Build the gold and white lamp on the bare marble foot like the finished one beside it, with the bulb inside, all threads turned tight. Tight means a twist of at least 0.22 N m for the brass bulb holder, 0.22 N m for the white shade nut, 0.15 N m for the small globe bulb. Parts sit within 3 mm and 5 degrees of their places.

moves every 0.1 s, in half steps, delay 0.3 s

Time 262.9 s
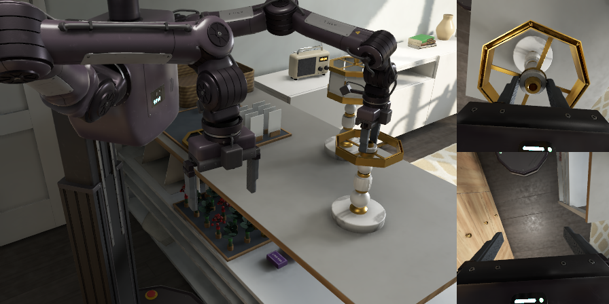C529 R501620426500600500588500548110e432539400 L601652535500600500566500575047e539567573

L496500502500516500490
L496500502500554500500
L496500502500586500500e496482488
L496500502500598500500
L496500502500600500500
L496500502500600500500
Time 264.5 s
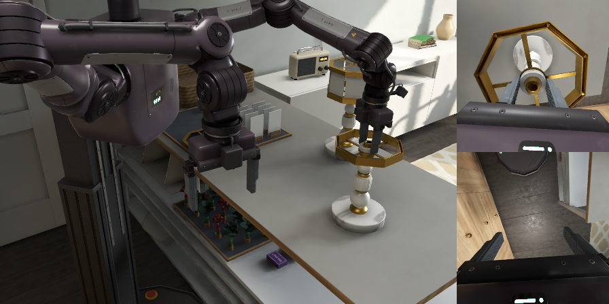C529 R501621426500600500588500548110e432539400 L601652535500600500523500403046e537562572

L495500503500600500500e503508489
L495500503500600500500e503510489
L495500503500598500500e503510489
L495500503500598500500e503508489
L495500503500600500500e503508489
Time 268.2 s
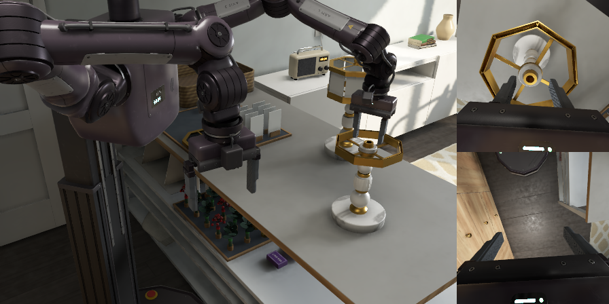C529 R501621426500600500588500548110e432539400 L600645537500600500417500555059e535554573

L445518618491438496500e451546638
L445522618490432494500e435556633
L445526618487428493500
L445528614484424495500
L443534613483418498500
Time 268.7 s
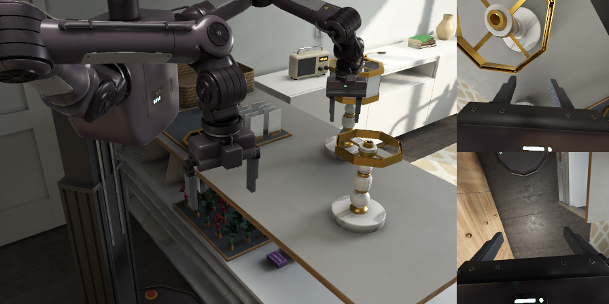C529 R501620426500600500588500548110e432539400 L587645565505600496401506514059e524556609

L443540610482416501500
L440544607483414502500
L436548605482412505500e398566539
L434550601481412508500e407536525
L431552603485412510500e415520516
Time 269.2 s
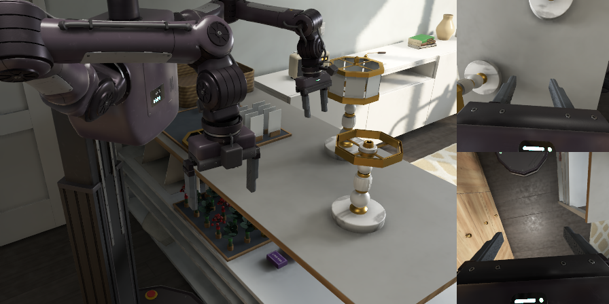C529 R501620426500600500588500548110e432539400 L573654597515598488419506442059e497577638

L427548601487412514497e423512510
L423542601488412516500e432504505
L420536600491412516500e442496502
L418530601493414517500e453480501
L417522604496418518500e463464499
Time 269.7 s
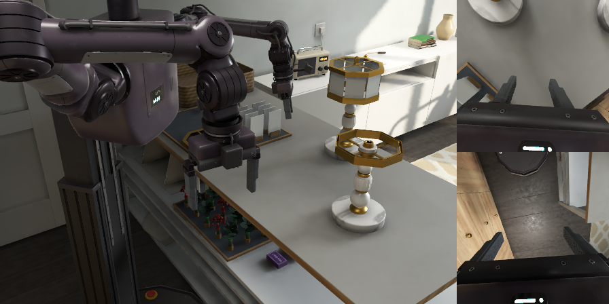C529 R501620426500600500588500548110e432539400 L554668626517598487491489401059e470588644

L416516605500422516500e471472502
L416512605501424515500e474484498
L416510606503428514500e484484500
L416508606505436513500
L418504605506442511500
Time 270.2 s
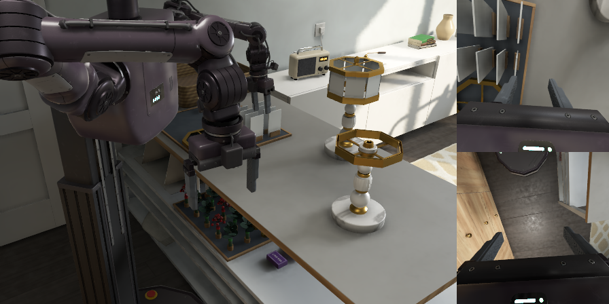C529 R501620426500600500588500548110e432539400 L531676655510599493567488427056e457583644

L423502598504450507500
L431502587502462504500
L446502568502476504500
L463500545503490501500
L479500525
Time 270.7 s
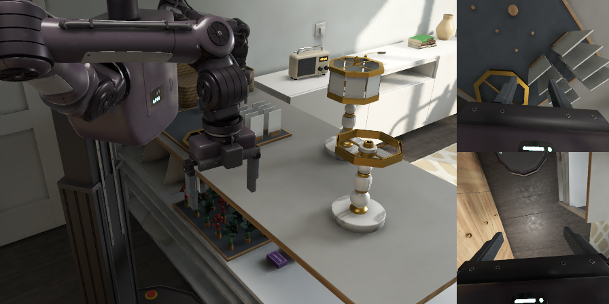C529 R501620426500600500588500548110e432539400 L509678685501600499598498479056e454580644

L488498511
hold
hold
hold
hold
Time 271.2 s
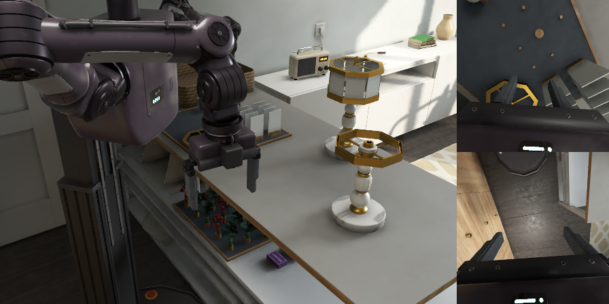C529 R501620426500600500588500548110e432539400 L500679696500600500599500490056e456580644

L498498496
L499498494
hold
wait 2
L499498498 B498502500
Le500508500 B491508500
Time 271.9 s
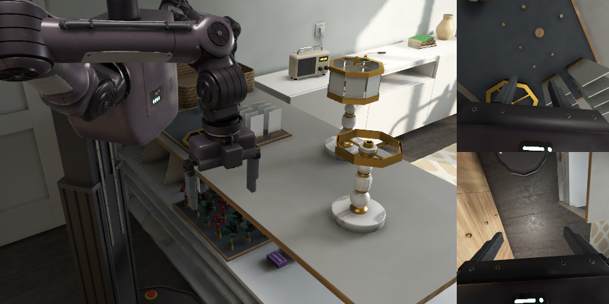C529 R501620426500600500588500548110e432539400 L500679696500600500599500489056e455580644

B480516500
B469524500
B461531500
B456536500
B454537500
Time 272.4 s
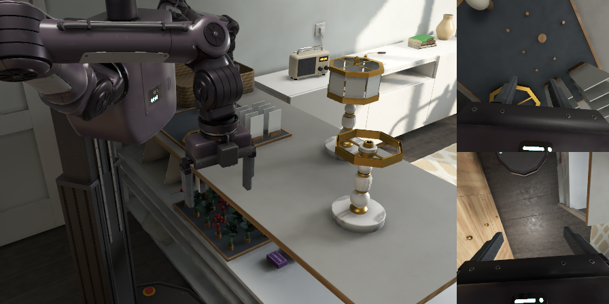C529 R498621431499600501588500548110e429540405 L497678701500600501599500489056e452581649

B455535499
B460532499
B468526500
B477519500
B487510500
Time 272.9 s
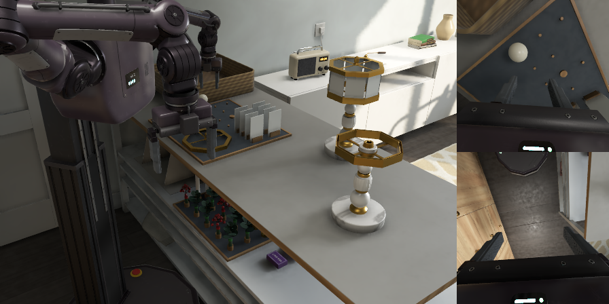C529 R479620459500600500588500547110e412539430 L479679729500600500599500489056e435581674

hold
hold
hold
hold
hold
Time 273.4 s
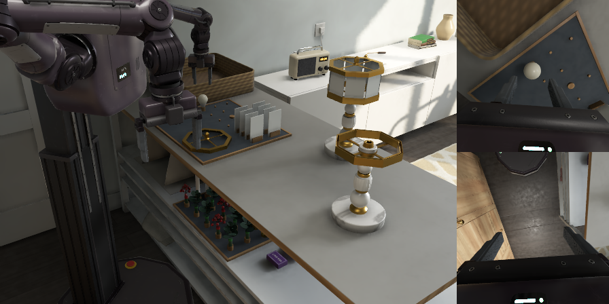C529 R473620468500600500588500547110e404540442 L472679738501600500599499489056e427581686

hold
hold
hold
hold
hold
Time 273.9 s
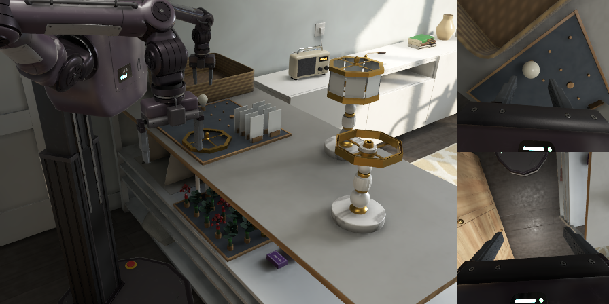C529 R473620468500600500588500548110e404539442 L473679738500600500599500489056e428581686

L496512500
L493530499
L492550498500498500500
L492566498
L496564497
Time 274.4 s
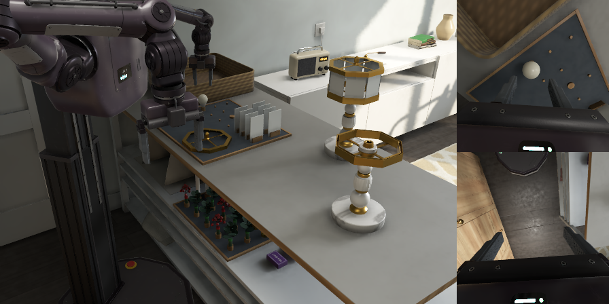C529 R473620468500600500588500547110e404540442 L473681737500600500599500489056e428581686

L497554499
L497536499
L497520499
L497508499
L497500499500500500460
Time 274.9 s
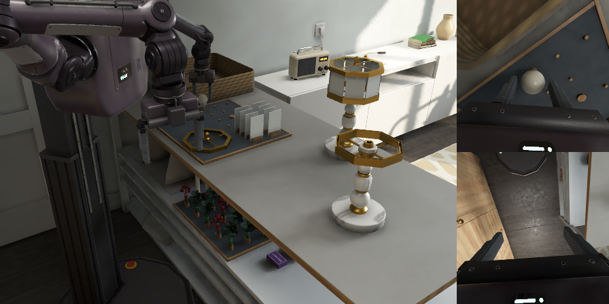C529 R473620468500600500588500547110e404539442 L472697737500600500600500490056e433587686

L497498499500500500460
L499498498500500500460
hold
L497498499500500500460
L497498499500500500490
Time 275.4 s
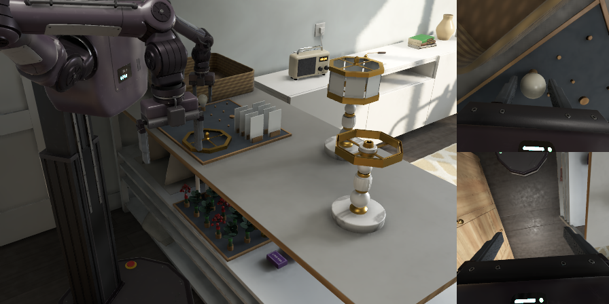C529 R473620468500600500588500547110e404540442 L472699737500600500600500490048e435588686

L497494499502500499490
L496480497502500499490
L499462498e482492501
L512438498
L530418497499498498500
L563414498502494495500
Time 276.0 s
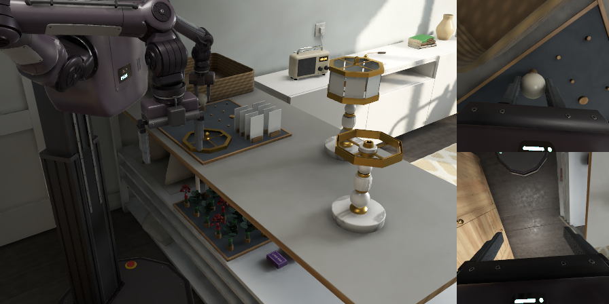C529 R473620468500600500588500547110e404540442 L472697737500600500600500490042e433587686

L594418497501490490500
L612426489501482486500
L619436481502472483500
L621444471501464481500
L620452458499460478500
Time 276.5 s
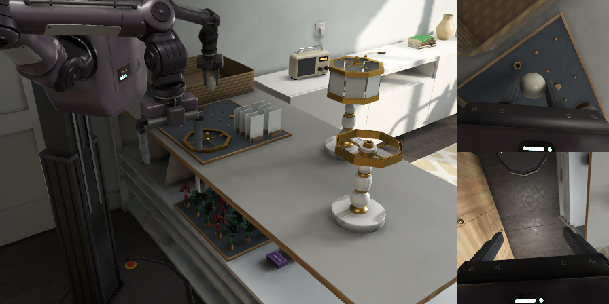C529 R473620468500600500588500547110e404540442 L485677737504600501600496494042e434582686

L615466440498458479500
L604478423495456482500
L592490405492454486500
L575502391489454492500
L556506381487454498500
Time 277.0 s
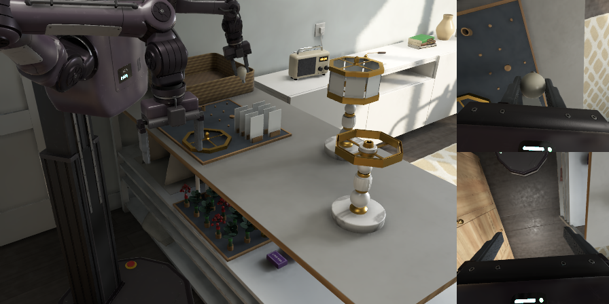C529 R473620468500600500588500547110e404540442 L519663728521598506593478528042e442582686

L541506373486454503500
L525502369486458508500
L513498368487460514500
L501488368488464516500
L494480376491470516500
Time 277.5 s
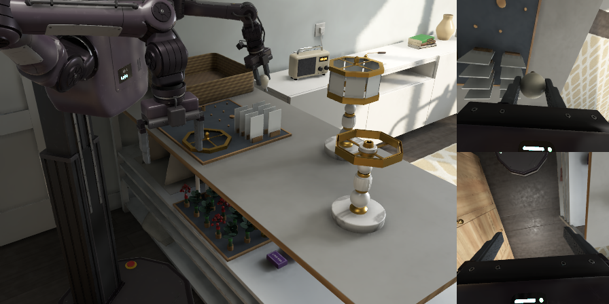C529 R473620468500600500588500547110e404540442 L539664697523597507571478567042e451583685

L489480408493480513500
L489484438496490509500
L491484453495494507500e526492488
L492484459497498506500e521492489
Re503498501 L493486463497500504500e519478490
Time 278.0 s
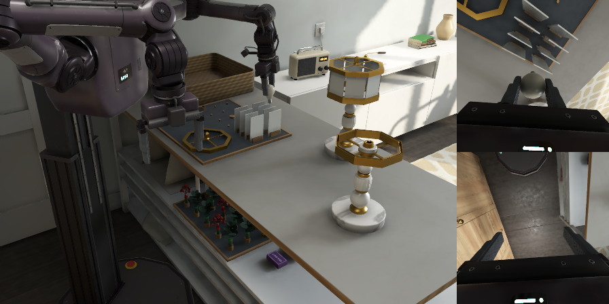C529 R473620468500600500588500547110e404540442 L541661664509600504550493586042e465582681

L492488464499500503500e517476489
L490480460499498503500e517470489
L485474451498498505500e520464487
L484470441498500505500e522464486
L481472435e523464483
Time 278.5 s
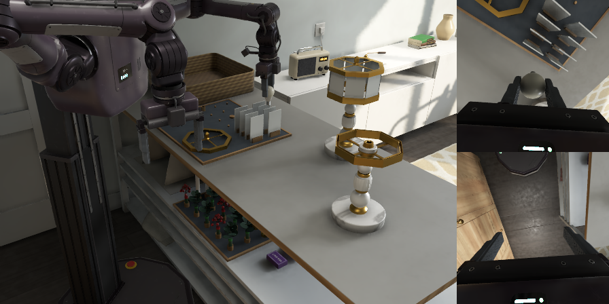C529 R473620468500600500588500547110e404539442 L539658653504600501548497588042e469579679

L484476445
L488482465498500501500
L492490486
hold
hold
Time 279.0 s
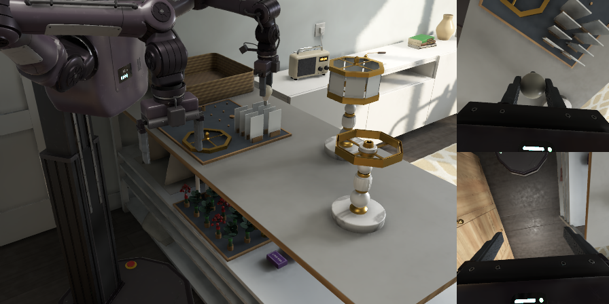C529 R473620468500600500588500547110e404539442 L535651638501600501548499588042e474571676

hold
B501499500
B506495500
B515488500
B523481500
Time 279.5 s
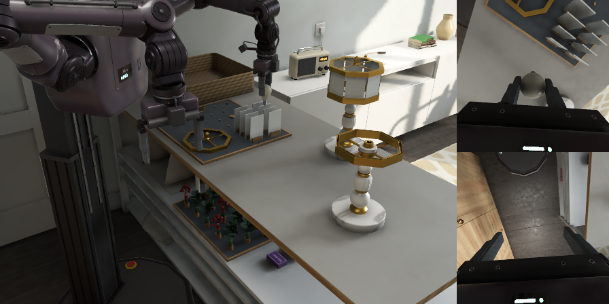C529 R473620468500600500588500547110e404539442 L535650636500600500548500588042e474570676

L503498489503500501500 B531475500
B537470500
B542466500
L496498502 B546463501
B548461501
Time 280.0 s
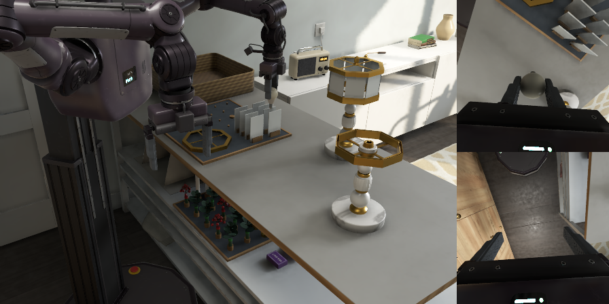C529 R480620458500600500588500547110e411539431 L541650627500600500548500588042e482570665

B549461500
B548462500
B546463500
B543465500
B538469500
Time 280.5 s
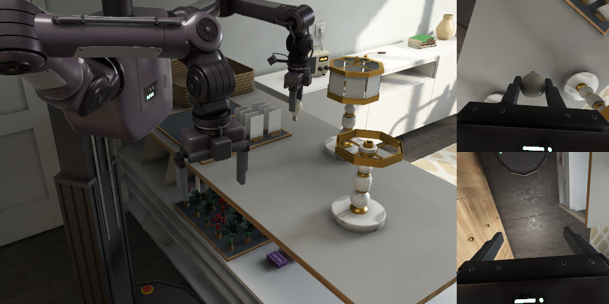C529 R498620430500600500588500548110e429539404 L560650599500600500547500588042e499570638

B532475501
B524481501
B516487500
B508493500
hold
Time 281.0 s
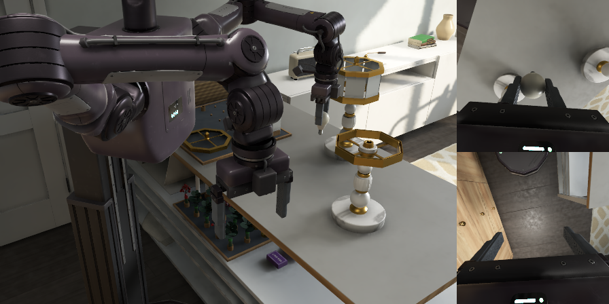C529 R515621405500600501588500548110e445539380 L576650574500600501547499588042e515570614

hold
hold
hold
hold
hold
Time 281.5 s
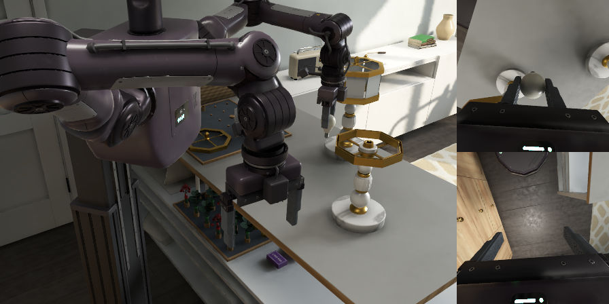C529 R517620401500600500588500548110e448539375 L578650570500600500547500588042e518571609

hold
hold
hold
L497496499
L502486492500498500500
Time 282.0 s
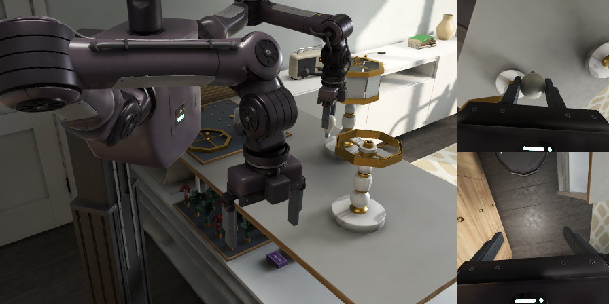C529 R518621401500600500588500548110e449539375 L579650570500600500547500588042e518570609

L508472482502496499500e515468485
L518448465504488498500e527444470
L529428448503480496500e537432455
L535420434504474495500e544432442
L540422426503470496500e546434430
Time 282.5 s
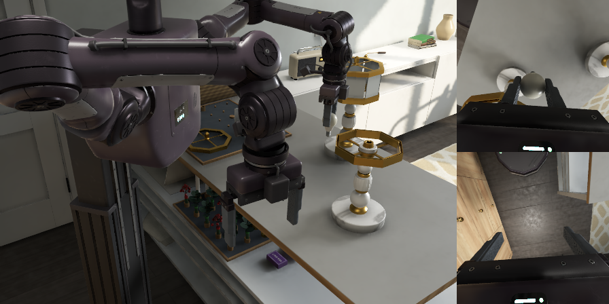C529 R518620401500600500588500548110e449539375 L580648568500600501546499589042e519567608

L545442423499470498500e550446423
L545464423496472500500e550464423
L540490431495478503500
L537508442495484503500
L528520455496488500500
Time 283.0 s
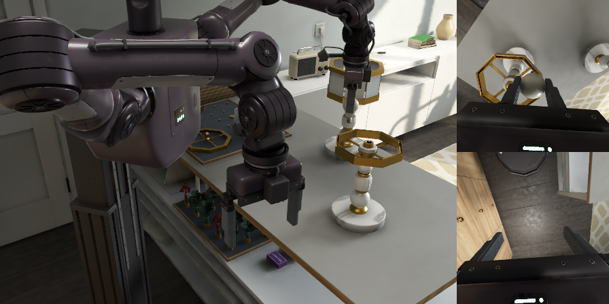C529 R518620401500600500588500548110e449539375 L591628550502600504522496597042e531550592

L518526470497490499500
L509524484
L502520495500498500500
L498512501
L498504501
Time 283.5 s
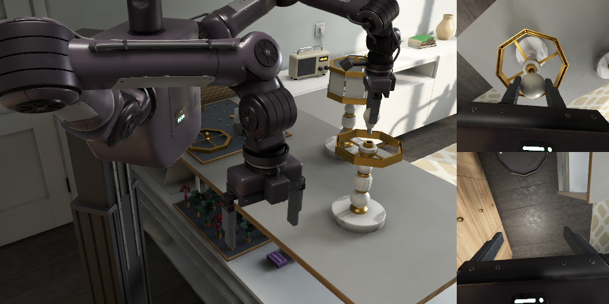C529 R518621401500600500588500548110e448539375 L600631535500600500507500600042e540549578

hold
hold
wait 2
L497498504
hold
hold
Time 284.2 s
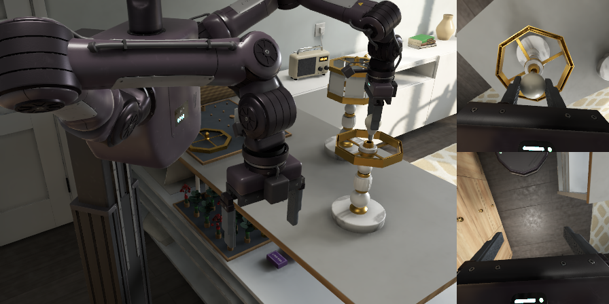C529 R518620401500600500588500548110e448539375 L601634534500600500506500600042e542551577

L496498502
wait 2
L496500502
L494502501
L494506501497496499500
L495506503497488499500
L496506502500480500500
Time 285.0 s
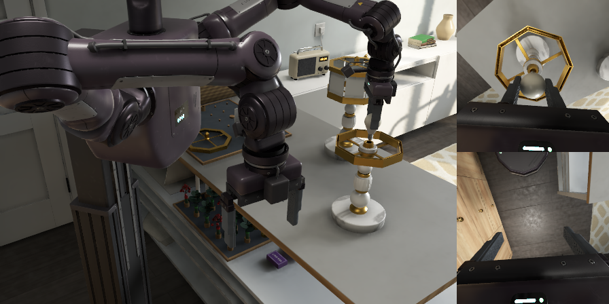C529 R518620401500600500588500548110e448539375 L601634535500600500506500600042e541551577

L497508499500474500500
L497508499500472500500
L496508500500474500500e505502493
L496506500500482500500
L496506502
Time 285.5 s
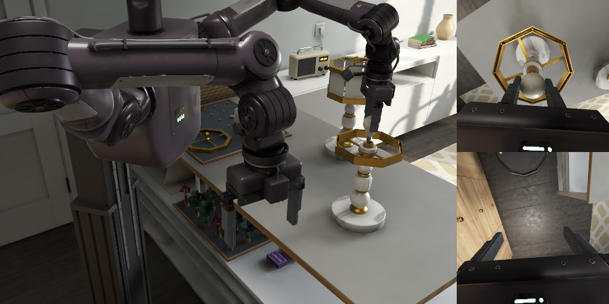C529 R518620401500600500588500548110e448539375 L600636535500600500491501600042e541553579

L496508502
L498508501
L496506502
L496506502
hold
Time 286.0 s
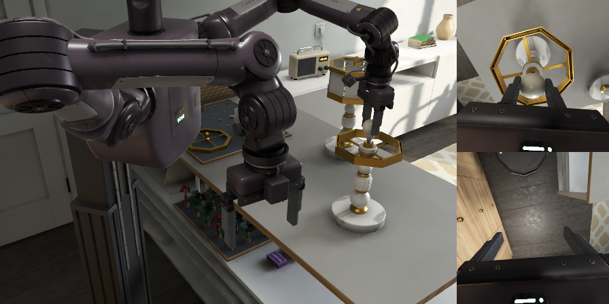C529 R518620401500600500588500548110e448539375 L600639535500600499478501598042e542553579

L498500501
hold
L496500502
hold
hold
hold
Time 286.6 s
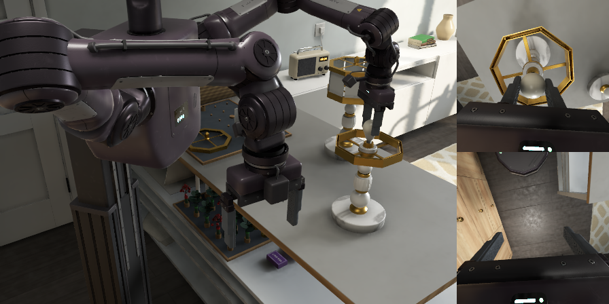C529 R518620401500600500588500548110e448539375 L601639535500600500478500598042e542553579

L496502502500544500500
L495502503500588500500
L496504505500604500500e500484487
L497504504500606500500
L497504504500606500500
L497504504500606500500e503498494
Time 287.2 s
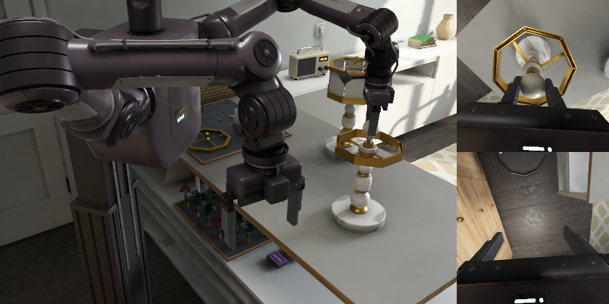C529 R518620401500600500588500548110e448539375 L600639535500600500520500598042e542553579

L497504504500606500500
L497504504500606500500e504506495
L497504504500606500500
L497504504500606500500e504504495
L499504503499608498500
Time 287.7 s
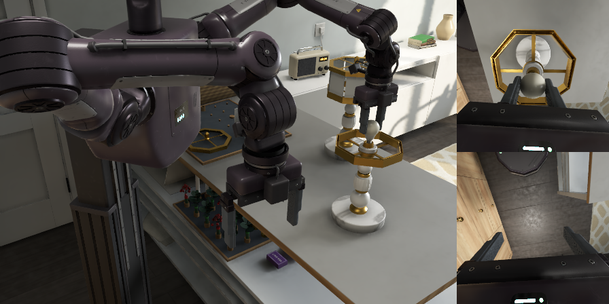C529 R518620401500600500588500548110e448539375 L601639535500600500594500535042e541549577

L499504503500606500500e505506497
L498504501499606498500
L498504501499606498500e503502496
L498504501499606498500
L498504501499606498500e505508497
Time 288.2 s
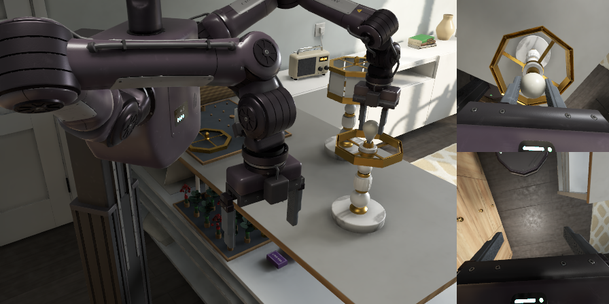C529 R517620401500600500588500548110e448539375 L601639535500600500580500440042e541550577

L498504501499608498500
L498504501499606498500e503502496
L498504501499606498500e504506500
L496504502499606498500
L496504500500606500500e504506498
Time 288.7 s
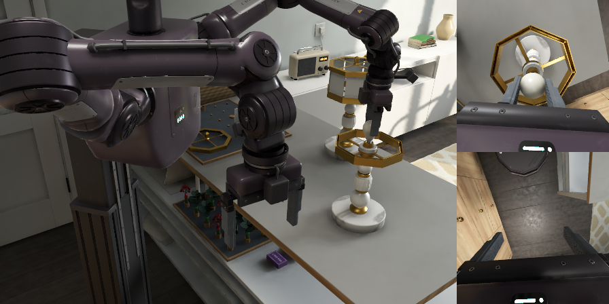C529 R518620401500600500588500548110e448539375 L601639535500600500491500400042e541550576

L496504500500606500500
L496504500498606501500e504506498
L496504500500606500500
L496504502500606500500e504506498
L495504503500608500500
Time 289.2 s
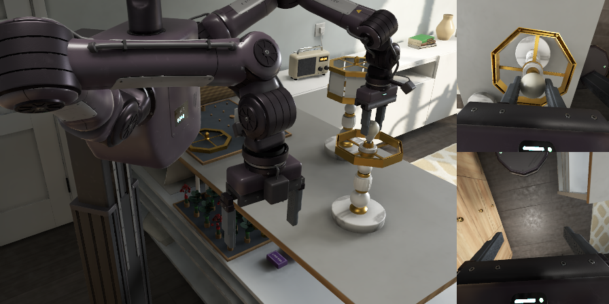C529 R518620401500600500588500548110e448539375 L601639535500600500411500454042e541550576

L495504503500606500500
L495504503500598500500
L496504502500562500500
L496504502500522500500
hold
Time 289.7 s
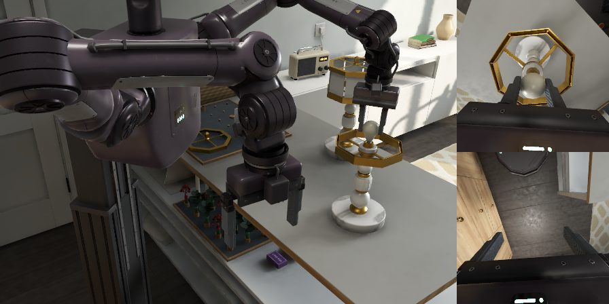C529 R518620401500600500588500548110e448539375 L601640535500600500413500549042e541549576

hold
L498500501
hold
hold
hold
L498498501
hold
hold
hold
L498498501500500500512
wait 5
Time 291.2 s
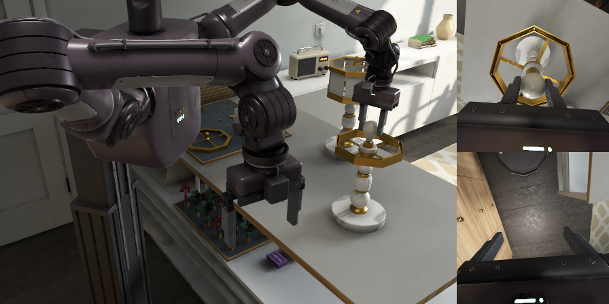C529 R518620401500600500588500548110e448539375 L601640535500600500423500564042e541548576

L496500500500490500500
L496502500500452500500
L496504502500416500500
L498502501500400500500
L500498500500398500500
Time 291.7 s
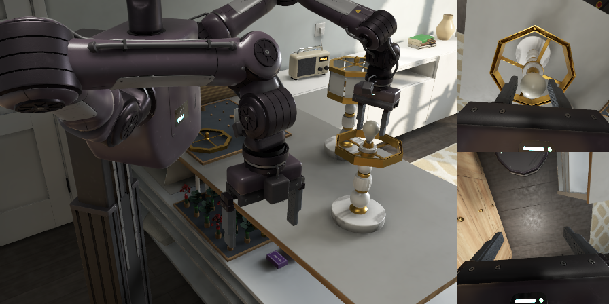C529 R518620401500600500588500548110e448539375 L601640535500600500421500562054e541548576

L500498500500398500500
L498498501500398500500
L498498501500398500500e506512499
L498500501500396500500
L499498503500396500500
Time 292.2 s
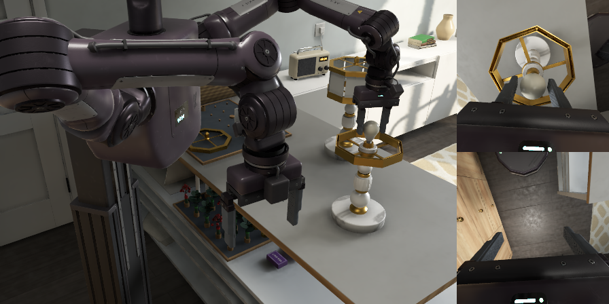C529 R518620401500600500588500548110e448539375 L601640535500600500403500476054e542553578

L499500503500398500500e504508498
L498498501500398500500e501494493
L498498501500398500500
L496498502500398500500e503500496
L496498502500396500500e502496495
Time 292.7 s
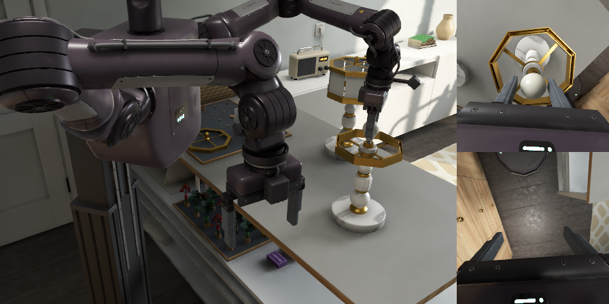C529 R518620401500600500588500548110e448539375 L601640535500600500467500406054e543557579

L496496502500396500500
L496498502500398500500e503502496
L496500502500398500500e502498495
L496498502500398500500
L496498502500396500500e503498494
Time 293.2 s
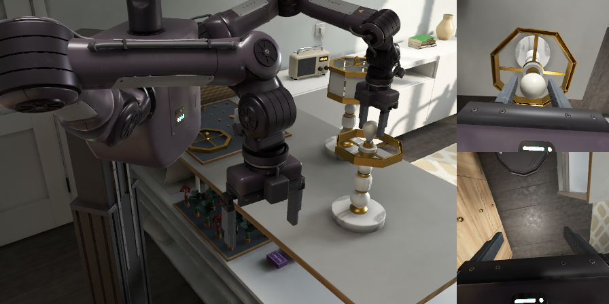C529 R518620401500600500588500548110e448539375 L601640535500600500561500421054e543557579

L496498500500396500500
L496498500500398500500e503500494
L496500500500408500500e501494493
L497498499500446500500
hold
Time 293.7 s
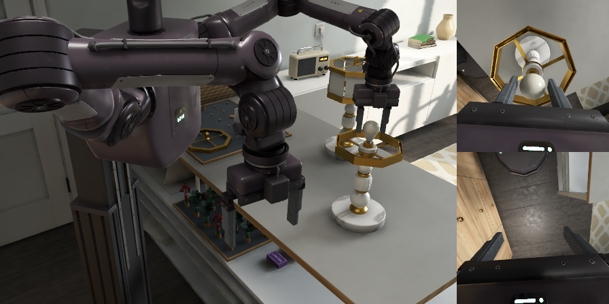C529 R518620401500600500588500548110e448539375 L601640535500600500600500507054e543556580

L498498501500498500500
L498498501500500500460
L496498500500500500460
L496500500500500500460
hold
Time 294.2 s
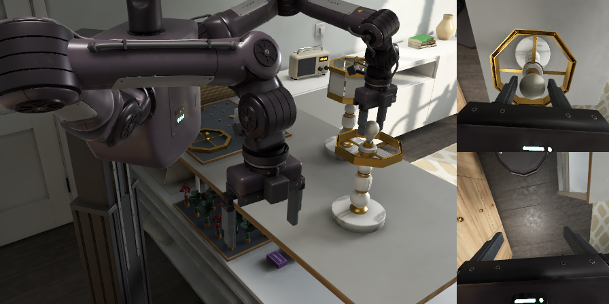C529 R518620401500600500588500548110e448539375 L601640536500600500587500549054e542556580

L498498501500500500460
L498498501500500500490
L498498501500510500490
L498500501499550498490
L498500501500588500500e501486488
L500500500500602500500
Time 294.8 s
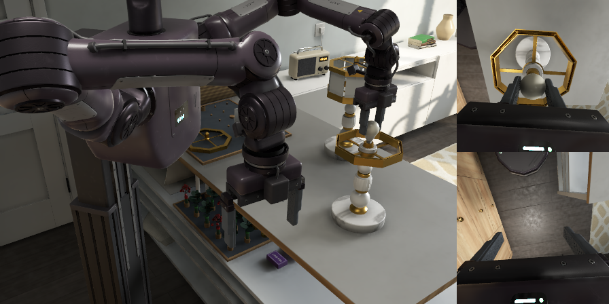C529 R518620401500600500588500548110e448539375 L601640535500600500587500549042e542556579

L500500500500604500500
L498500501500604500500e499482485
L497500499500604500500
L497500499500604500500e501494490
L497500499500604500500
